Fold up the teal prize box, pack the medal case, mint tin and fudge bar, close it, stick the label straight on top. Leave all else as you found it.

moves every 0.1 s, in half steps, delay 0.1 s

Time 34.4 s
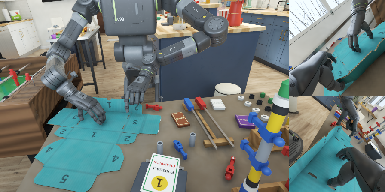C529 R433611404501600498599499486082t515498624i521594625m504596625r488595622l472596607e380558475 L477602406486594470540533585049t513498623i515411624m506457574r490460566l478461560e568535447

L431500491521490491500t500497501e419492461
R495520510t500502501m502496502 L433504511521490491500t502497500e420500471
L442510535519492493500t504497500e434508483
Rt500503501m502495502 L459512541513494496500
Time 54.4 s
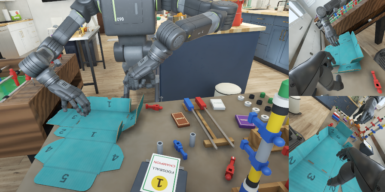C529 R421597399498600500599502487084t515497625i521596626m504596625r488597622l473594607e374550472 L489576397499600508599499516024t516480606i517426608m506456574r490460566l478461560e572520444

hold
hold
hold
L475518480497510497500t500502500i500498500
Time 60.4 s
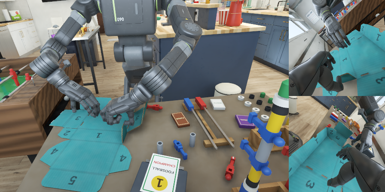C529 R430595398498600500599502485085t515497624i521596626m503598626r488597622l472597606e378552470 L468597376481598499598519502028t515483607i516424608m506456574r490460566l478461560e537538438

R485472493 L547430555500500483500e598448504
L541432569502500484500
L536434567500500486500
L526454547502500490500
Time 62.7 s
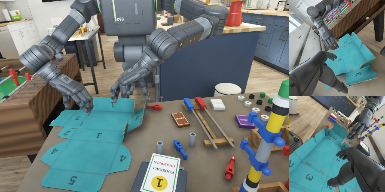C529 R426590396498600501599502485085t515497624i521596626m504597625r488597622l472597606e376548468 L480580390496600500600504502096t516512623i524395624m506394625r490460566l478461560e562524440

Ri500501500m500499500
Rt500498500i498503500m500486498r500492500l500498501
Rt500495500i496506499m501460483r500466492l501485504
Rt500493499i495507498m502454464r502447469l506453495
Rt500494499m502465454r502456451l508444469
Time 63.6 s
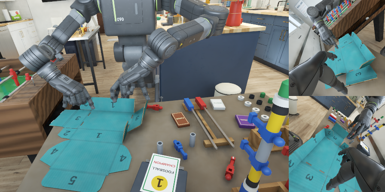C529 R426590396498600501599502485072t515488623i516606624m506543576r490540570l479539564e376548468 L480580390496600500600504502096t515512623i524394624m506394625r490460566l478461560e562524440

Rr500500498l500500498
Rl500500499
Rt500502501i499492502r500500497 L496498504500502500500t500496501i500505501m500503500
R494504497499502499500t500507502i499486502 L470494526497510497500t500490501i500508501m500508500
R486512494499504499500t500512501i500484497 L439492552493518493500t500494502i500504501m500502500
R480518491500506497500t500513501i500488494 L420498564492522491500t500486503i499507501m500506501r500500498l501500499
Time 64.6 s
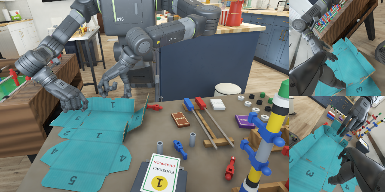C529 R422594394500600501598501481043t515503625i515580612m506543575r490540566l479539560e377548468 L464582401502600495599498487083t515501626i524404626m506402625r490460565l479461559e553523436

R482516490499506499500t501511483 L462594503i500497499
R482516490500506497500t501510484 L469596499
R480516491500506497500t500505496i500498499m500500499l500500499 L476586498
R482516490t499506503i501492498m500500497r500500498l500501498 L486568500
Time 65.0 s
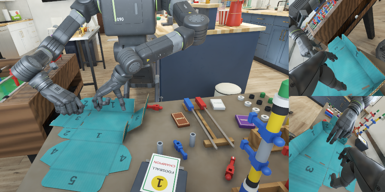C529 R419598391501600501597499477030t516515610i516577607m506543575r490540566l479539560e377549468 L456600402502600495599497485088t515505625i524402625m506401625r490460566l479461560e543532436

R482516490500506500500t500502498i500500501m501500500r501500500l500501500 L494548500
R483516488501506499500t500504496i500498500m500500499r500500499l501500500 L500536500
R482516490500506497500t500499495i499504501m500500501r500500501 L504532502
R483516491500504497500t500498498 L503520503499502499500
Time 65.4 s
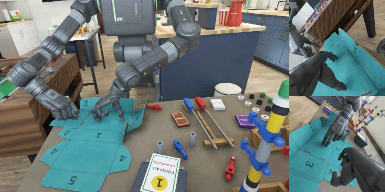C529 R415602389503600502596498474024t516519608i516574607m506543574r490540565l478539559e378549467 L454611401502600495599497485088t515505625i524402625m506401625r490460566l479461560e538539438

R482518490499504499500 Lm500499501
R482518487501506499500
R481518485501506499500
R481516488500506497500
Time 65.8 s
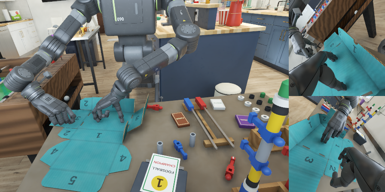C529 R411605387504600502596496471027t516517606i516576607m506543574r490540566l479539559e381548465 L454612401500600494599500484088t515505625i524401625m506402624r490460566l479461560e537540439

R481516488499504499500
R486510494 L504516504i500501501
R494504497500502500500 Lm499499502
hold
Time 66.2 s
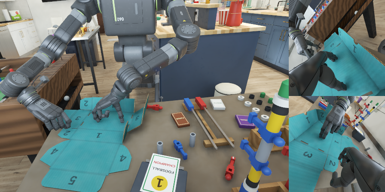C529 R408609385506600502595495468027t516517606i516576607m506543574r490540566l479539559e383547463 L454612401499600494599500484088t515505625i524401625m507402625r490460566l479461560e538540439

hold
R501498501
hold
Lm499498502
R500506500 Li500500499
R501524501 Lm499497502
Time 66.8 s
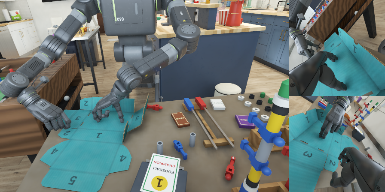C529 R408609385506600502594495467027t516517606i516576607m506543574r490540566l479539559e383547463 L453611401499600494599500484087t515505625i524402626m507403625r490460566l479461560e538540439

R503538500 Lm499497501
R503540500 Lm499496501
R501528499
hold
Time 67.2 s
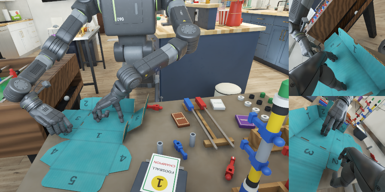C529 R408615385506600502594495467027t516517606i516576607m506543574r490540566l479539559e386548462 L453612401499600494599500484087t515505625i524402625m507403625r490460566l479461560e538540439

R503502500
R510502499 Lm499496502
R516502499i500501501
R520500498
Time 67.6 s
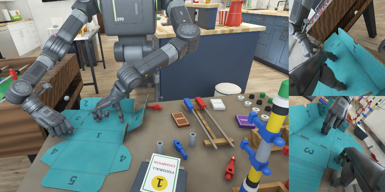C529 R408616385506600501594495467027t516517606i516575607m506543574r490540566l479539559e387548461 L454612401499600494599500484088t515505625i524402625m506402625r490460566l479461560e538540439

R517496498
R513488499499500499500
R510478499499500493500 Lm499495501
R508470500495500486500t501503499
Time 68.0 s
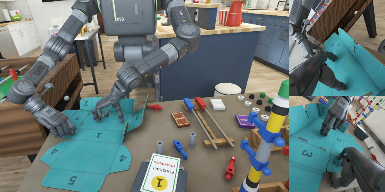C529 R411616384506600501594495467029t515515607i516576608m506543574r490540566l479539559e387548462 L453611401499600494599500484087t515505625i524402625m506403625r490460566l479461560e538540439

R510464499492500477500 Lm498494501
R514460500490500469500 Lm498494501
R521458496490500469500t502504498
R530460497492502474500 Lm499493501
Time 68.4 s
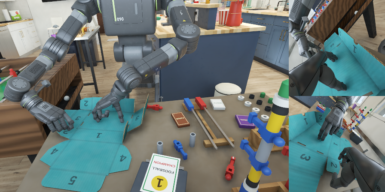C529 R412610384518598497593482468029t516516607i516577608m506543574r490540566l479539559e385550464 L453611401499600494599500484087t515505625i524402625m506403625r490460566l479461560e538540439

R543466496495500486500
R555476494499500493500e504508504
R567490492e516506496 Lm499492501
R574510491503500503500e527506491
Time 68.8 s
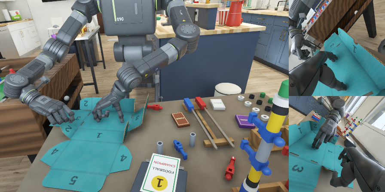C529 R417602383529595492590470468025t517519606i516577608m506543574r490540566l479539559e384551466 L454611401499600494599500484087t515505625i524402625m506403625r490460566l479461560e538540439

R574528491504500507500t500498501e537508487
R567544492505500511500t500495502e542506483
R554544490505500511500t500495501e542502480
R540546493504500510500t500497501
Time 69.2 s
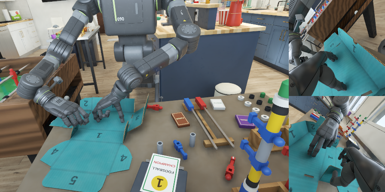C529 R431605381525597495591475468026t517519606i516577608m506543574r490540566l479539559e390552463 L454612401499600494599500484088t515505625i524402625m506401625r490460566l479461560e538540439

R520534498t499498501
R497494503499500499500t499498500
R473460503496500496500t499499500
R455446507496500493500 Lm499494502
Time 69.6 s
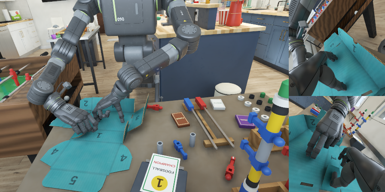C529 R436610381521598497592479467028t516516607i516577608m506543574r490540566l479539559e394552461 L454612401499600494599500484088t515505625i524402625m506401625r490460566l479461560e538540439

R440450510500500497500
R430454511504500507500t500501500
R437464510505500514500
R462480506
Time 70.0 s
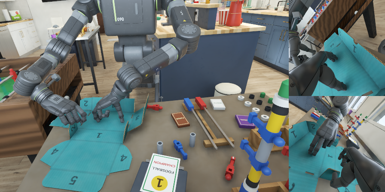C529 R425601382522598496592478467029t516516607i516577608m506543574r490540566l479539559e385551464 L454611401499600494599500484088t515505625i524402625m506402626r490460566l479461560e538540439

hold
hold
Lm498492501
hold
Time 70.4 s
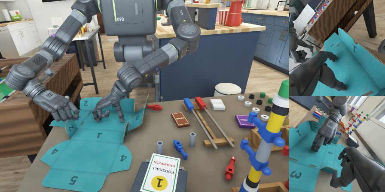C529 R420599383517598497593483467028t516517607i516577608m506543574r490540566l479539559e382549465 L454611401499600494599500484088t515505625i524402625m507402626r490460566l479461560e538540439

Lm498492500
R499500499
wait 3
Ri500501501m500500501
Rt501496507i500506509m500501510
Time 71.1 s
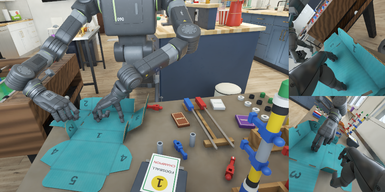C529 R420599383517598497593483467028t516517607i516577608m506543574r490540566l479539559e383549465 L454612401499600494599500484088t515505625i524402625m506401625r490460566l479461560e538540439

Rt502487515i502517516m499512533
Rt499478516i505524514m499534546
Rt497477508m500554537
Rt498484501i505507501m501549518
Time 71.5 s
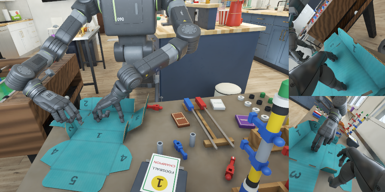C529 R420599383517598497593483467068t516499624i519600625m505564616r490540566l479539559e383549465 L454612401499600494599500484088t515505625i524402625m506401625r490460566l479461560e538540439

Ri504504499m501531503
hold
hold
hold
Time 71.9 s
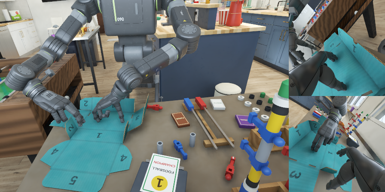C529 R420599383517598497593483467096t515488623i524606624m506606625r490540566l479539559e383549465 L454612401499600494599500484088t515505625i524402625m506401625r490460566l479461560e538540439

hold
Re489484494
R501498499e479472492
Re469460491
R496498498e468458489
Re478468491
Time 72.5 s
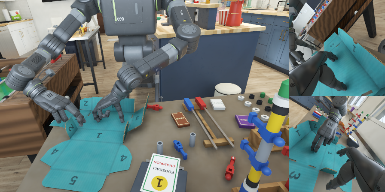C529 R420598383517599497593483467096t515488623i524606624m506606625r490540566l479539559e380545464 L454612401499600494599500484088t515505625i524402625m506401625r490460566l479461560e538540439

Re480468491
R500498500e485466490
Re486466488
Re489466488 Lm499493502
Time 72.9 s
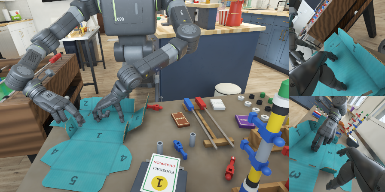C529 R420599383517599497593483467096t515488623i524606624m506606625r490540566l479539559e376539462 L454612401499600494599500484088t515505625i524402625m506401625r490460566l479461560e538540439

Re490468490
Re493468487
hold
hold
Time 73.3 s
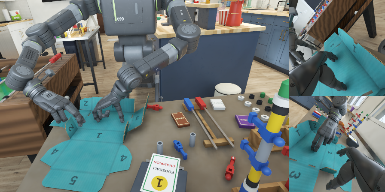C529 R420599383517599497593483467096t515488623i524606624m506606625r490540566l479539559e374532460 L454611401499600494599500484088t515505625i524402625m506402626r490460566l479461560e538540439

Lm498492501
hold
Lm498492500
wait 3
R497488523499514499500t500504501i500496501m500498500
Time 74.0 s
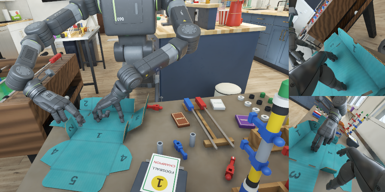C529 R420599383517598497593483467096t515488623i524606624m506606625r490540566l479539559e374531460 L454612401499600494599500484088t515505625i524402625m506401625r490460566l479461560e538540439

R493478545496530498500t500512501i500490501m500493500
R488470563494540497500t500515501i500485501m500487500e399460576
R491468566494542497500t500507500i500488500m500487500
R494470561494542497500t500505500i500495500m500494500
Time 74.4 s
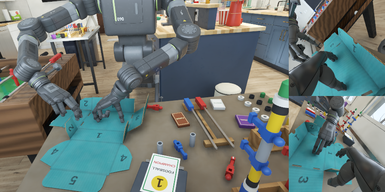C529 R419595391517598491585481450078t515501624i524593625m506596625r490540566l479539559e361527469 L454612401499600494599500484088t515505625i524402625m506401625r490460566l479461560e538540439

R497472558496540496500t500503500m501500500
R497476549496534496500t500508500i500498500m500498500r500500499
R500482538496524496500t500501500i500499500r500501500e478450518
R502488531497518497500r500501500e482480522
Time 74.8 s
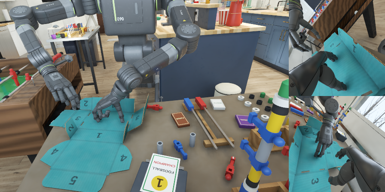C529 R417590401515597484570478432069t515506624i524589625m506591625r490540566l479539559e350515478 L454612401499600494599500484088t515505625i524402625m506402625r490460566l479461560e538540439

R503492530499516496500r500500501e482514533 Lm499492501
R502492528499518496500e480538546
R500494535496524496500e480562563
R499494545492528497500e479568577
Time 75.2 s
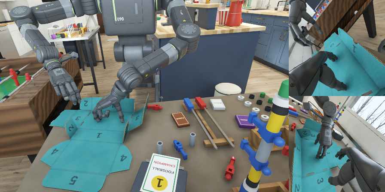C529 R418588407516597481561475425070t515504624i524589625m506590625r490540566l479539559e346515484 L454612401499600494599500484088t515505625i524402625m506402625r490460566l479461560e538540439

R500496555487534495500e484568584
R504498562483536494500e491564583
R508502567482538492500e496562581
R508506570480538491500
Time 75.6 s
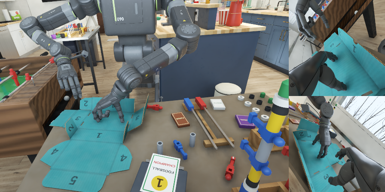C529 R418588418514594469542466416070t515504624i524589625m506590625r490540566l479539559e343528499 L454612401499600494599500484088t515505625i524402625m506402625r490460566l479461560e538540439

R508516564480536491500
R507532551482530492500
R505552528487522495500
R502568496
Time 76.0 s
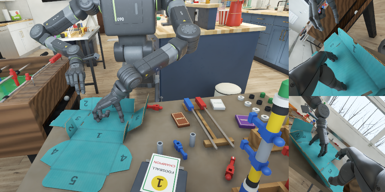C529 R420591429510589455521454414070t515504624i524589625m506590625r490540566l479539559e345539512 L454611401499600494599500484088t515505625i524402625m506402625r490460566l479461560e538540439

R497560467500506500500
R493528449504504502500
R493500440510506502500
R500490436517506503500
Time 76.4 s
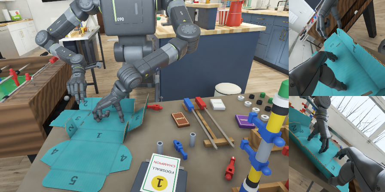C529 R419600423508589455516454413071t515503624i524589625m506590625r490540566l479539559e349547512 L454611401499600494599500484088t515505625i524402625m506401625r490460566l479461560e538540439

R514494437523508503500 Lm500493502
R529498440528508504500t500503501
R541500450528508504500
R552502465525508504500t502504501 L504518504502500493500
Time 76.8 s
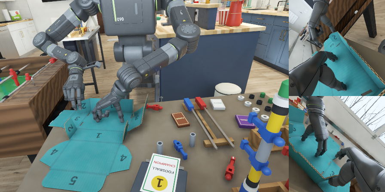C529 R421599412504595469512469406072t513502624i524589625m506590625r490540566l479539559e353548500 L454611401499600494599500484088t515505625i524402625m506401626r490460566l479461560e538540439

R557506482523508503500t502504501e547516433 Lm500494500
R558512500521508502500t503504500
R553518513518508502500t503503500
R547522527513506502500 L501518504m501495500
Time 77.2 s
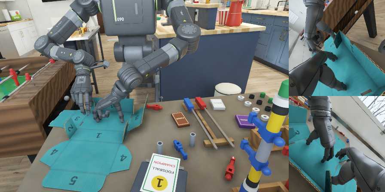C529 R432601410501599484508483402068t514506625i524589625m506590625r490540566l479539559e362551486 L454611401499600494599500484089t515505625i524402625m506400626r490460566l479461560e538540439

R526514522503502500500
R496494501496496498500t502499500 Lm500497501
R464472485492492497500t502498500i502492501
R440452486484490498500i503491501 Lm500498501
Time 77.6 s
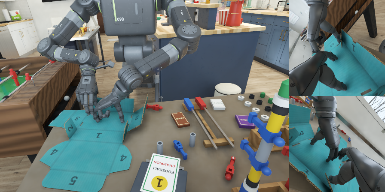C529 R434602411501599485506485401069t516507625i522594625m506590625r490540566l479539559e365553485 L454612401498600493599501484089t515505625i524402625m507399625r490460566l479461560e538540439

R429446492483486500500t499504500m500495500
R442458494486478502500t499511500i501493500m500489500 Lm500498501
R464474485491470505500t499511500i500489500m500488500e459448512 Lm500498501
R485488476498464507500t499510500i500488500m500488500 Lm500498501
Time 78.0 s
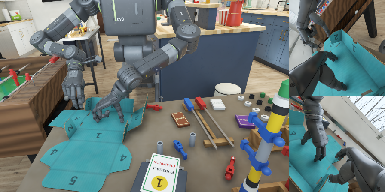C529 R423593409503597475518475405055t515513625i524584625m506582625r490540566l479539559e355545491 L454612401499600494599500485089t515505625i524402625m506400625r490460566l479461560e538540439

R494496470501462510500t500509500i500488500m500488500 Lm500498501
R498500469503462509500t500509500i500493500m500493500 Lm500498501
R498502469501462510500t500506498i500496499m500497499r500500499 Lm500499501
R497500470501462510500t500499500i500498500m500499500
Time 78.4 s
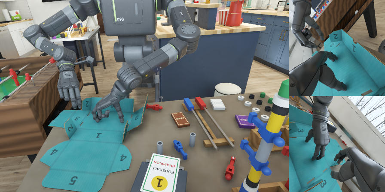C529 R421593403503597477542478412031t515524625i524571625m506570625r490540566l479539559e352537488 L453612401499600494599500485089t515505625i524402625m506400625r490460566l479461560e538540439

R498500469503460511500t500501500i500499500
R498500469504460510500t501513497i499493499m500494498r500500498l500500499 Li500499501
R498500469503462509500t500501500i500499500m500499500r500500501l500500501
R497498470501462510500t500503500i500498500m500498500r500500501l500500501 Lm500500502
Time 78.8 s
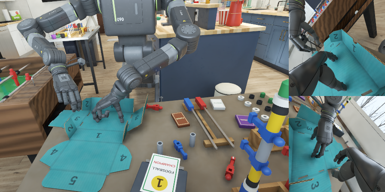C529 R421593397502598479565483426020t516531623i523566625m506566624r490540565l479539559e352529481 L454612401499600494599500484089t515505625i524402626m506400625r490460566l479461560e538540439

R497498470503462511500t501509498i500495499m500495499r500501498l500501499 Li500498500m500500501
R498498469503462511500t500500501i500499500m501500500r500501500l500501500e525472457 Lt500495501i500501500m500503501r500500499l500500499
R498500469501460510500t499495501i500502501m500502501r500500501l500500501 Lt500490501i500503500m500506500r500500497l500500497
R499500470501460510500l500499501 Lt500488502i500505501m500507501l501500497
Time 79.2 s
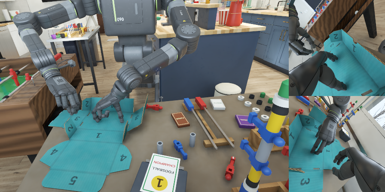C529 R420593391500598480582489444016t516533623i523564625m506565624r490541565l479540559e356521472 L453612401499600494599500484087t515503625i524402626m506401625r490460566l479461559e538540439

R499500473503460509500 Lr500500497
R501498472504460510500t500498500 Lt501494501i500504501m500505501r500500497l501499498
R499500470503460511500 Lt501497500i500502500m500504500l500500498
R499500470501460510500 Lr500500497l500500498
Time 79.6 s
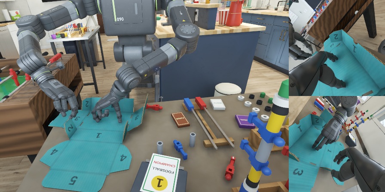C529 R419593386499598482594495468025t515527624i523567626m506567625r490540566l478539560e362524466 L453611401499600494599500484080t515498626i524403626m506403625r490460562l479460556e537540439

R499500476500468508500 Lt501498500m500503500r500500497l500500498
R502498487500482506500 Lt501500500m500501501r500499498l500499498
R502498496500494503500 Lt500502500i500501500
Lt500503500m500500501r500498500l500500501
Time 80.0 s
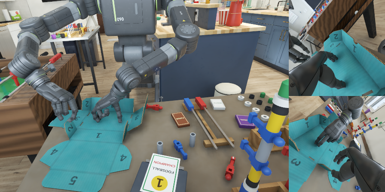C529 R419593382498598482599500485026t515526624i523567626m506567625r490540566l478539560e370526460 L453611401500600494599500484080t515498626i524403626m507403625r490460559l479460553e537540439

Lt500504499r500499502
Lm500499500r500500503l500501502
Li499500500l501501502
R501498501 Lt501502500r500500502l501500502
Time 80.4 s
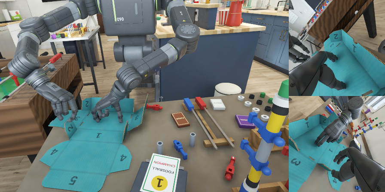C529 R419593382498598482599500485026t515526624i523567626m506567625r490540566l478539560e370526460 L453612401499600494599500484084t514501625i524402626m507403625r490459561l478460555e537540439

Lr500500502l500500502
R501498501 Li500501500l500500502
R501498501 Lt500501500r500501502
Li500501500
hold
R500500500t500502500i500498500m500498500
R500516497500498500500t500504499i500497499r500500499 Ll500500501
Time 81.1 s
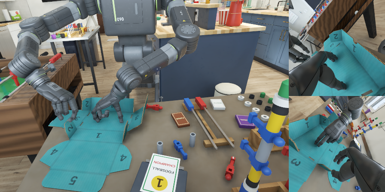C529 R419593382498598482599500485025t515526624i523567626m506567625r490540566l478539560e370526460 L453612401499600494599500484086t515503625i524402625m506402624r490460565l479461558e537540439

R500534494t500501500i500497500
R499548493t500502500i500498500e526522489
R497548491t501512497i499494498m500494498r500500498l501501498
R499534493t500499500i500499500m500499500r500500501l501500500
